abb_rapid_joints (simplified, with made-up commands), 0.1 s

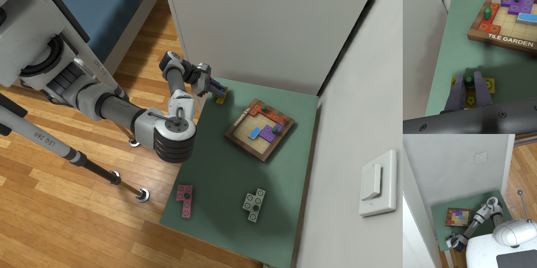R joints 9 90 -117 138 -154 94 118, 551 303 831, 70 24 -68, 34 -94 0, 16. Torso joints 637. Camera 810 -165 1577, -30 33 -90, 89 44 -13
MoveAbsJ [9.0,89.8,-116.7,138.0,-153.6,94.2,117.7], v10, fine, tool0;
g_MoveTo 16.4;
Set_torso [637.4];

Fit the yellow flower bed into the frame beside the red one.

MoveAbsJ [14.0,94.7,-110.3,141.0,-148.6,89.5,111.6], v300, fine, tool0;
g_MoveTo 0.2;
